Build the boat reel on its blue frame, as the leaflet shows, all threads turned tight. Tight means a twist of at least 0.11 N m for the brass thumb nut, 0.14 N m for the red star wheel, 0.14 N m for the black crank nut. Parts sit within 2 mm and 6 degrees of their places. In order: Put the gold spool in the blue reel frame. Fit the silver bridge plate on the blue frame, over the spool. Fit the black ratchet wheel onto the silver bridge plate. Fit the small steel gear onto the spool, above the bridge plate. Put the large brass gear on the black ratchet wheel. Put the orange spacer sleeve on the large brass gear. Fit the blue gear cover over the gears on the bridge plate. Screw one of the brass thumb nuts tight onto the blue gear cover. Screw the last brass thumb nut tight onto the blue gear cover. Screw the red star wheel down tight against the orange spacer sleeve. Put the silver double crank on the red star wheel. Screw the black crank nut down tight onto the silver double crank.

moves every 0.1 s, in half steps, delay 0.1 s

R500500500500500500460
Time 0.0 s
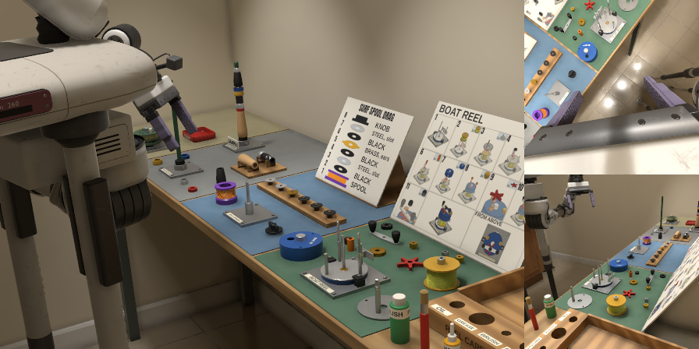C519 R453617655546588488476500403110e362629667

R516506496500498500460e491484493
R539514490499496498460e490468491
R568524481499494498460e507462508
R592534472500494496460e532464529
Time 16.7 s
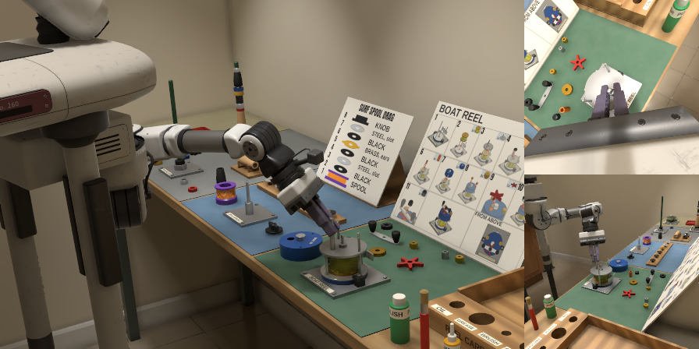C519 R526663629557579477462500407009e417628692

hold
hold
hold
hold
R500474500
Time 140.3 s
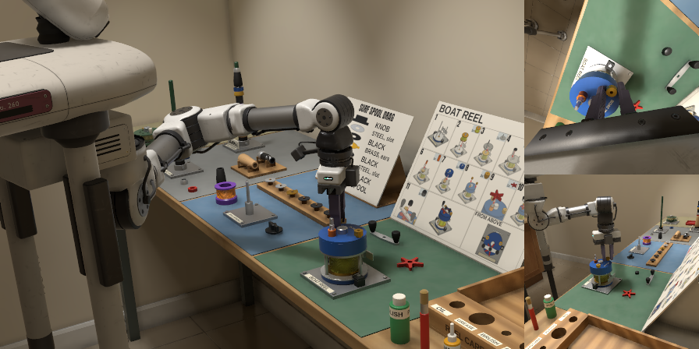C519 R528664643499600499534501594022e452620688

R498500501500436500500
R500500500500402500500
R500500500502388499500
R501500502502386499500
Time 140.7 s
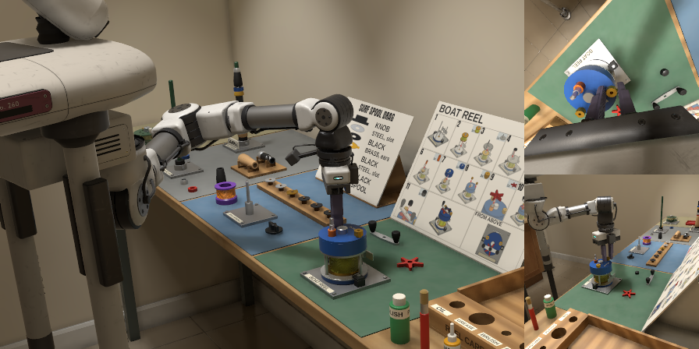C519 R528664643499600499479501598022e451617688

R500500500500386500500
R500498500500386500500
R500500500501386502500
R500500500501386502500
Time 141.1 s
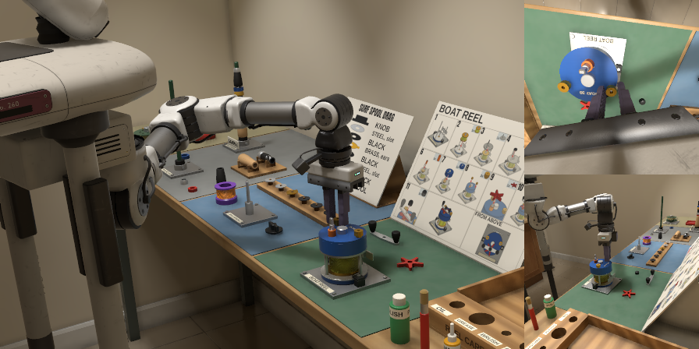C519 R528664643499600499416500554022e450613688

R500500500500386500500
R500500500502386499500
R500500500502386499500
R500500500500386500500
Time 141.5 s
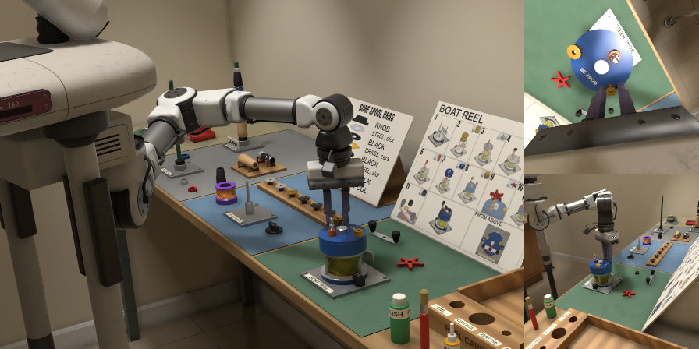C519 R528664643499600499401499489022e450609687

R500498500500386500500
R499500503500386500500
R500500500500386500500
R500500500500386500500
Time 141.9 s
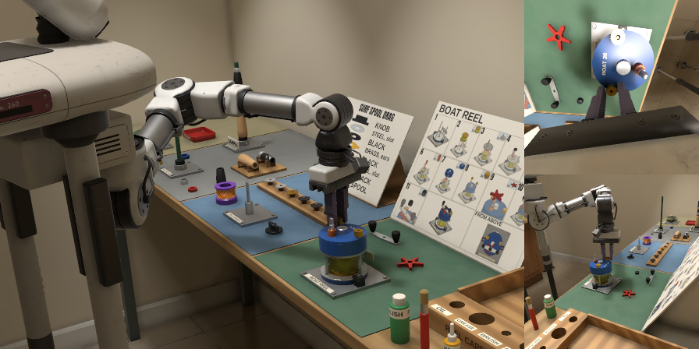C519 R528664643499600498437498422022e449604686

R500500500503386501500
R500500500503386501500e500484496
R500500500500386500500e499506503
R500500500500386500500
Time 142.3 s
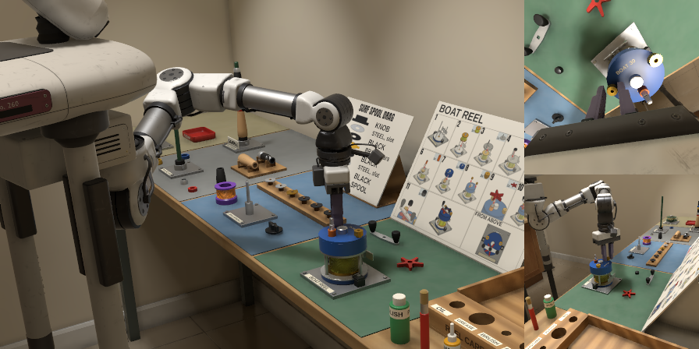C519 R528664643499600499511499401022e448598684

R500500500500386500500e500502500
R500498500503386501500e501504502
R500500500502386499500
R500500500502386499500e501506502
